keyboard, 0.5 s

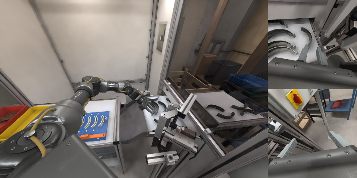R 461 624 -111, 48 50 72, 71 25 -65, 110. L 147 566 488, 72 65 -25, -33 0 -94, 28. Base. Head 34 36. Camera 694, 0 58 81, 100 0 0

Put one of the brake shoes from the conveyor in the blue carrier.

L> d30 f34 s11 e17 j1
